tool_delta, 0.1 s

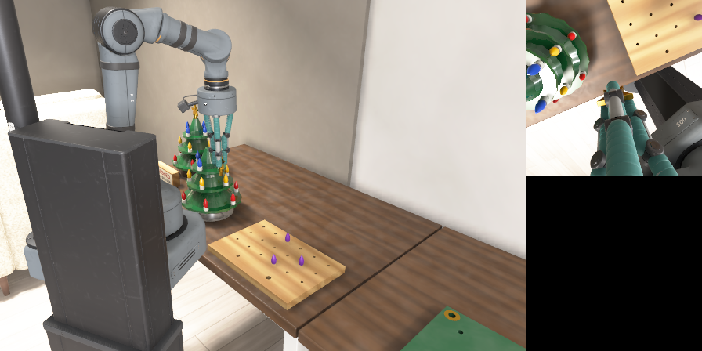R -115 431 1058, 1 100 -1, 87 -1 -49, 15. Base. Camera 664, 1 41 91, 100 -1 0

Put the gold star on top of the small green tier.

R537456469501501479495 B500500500
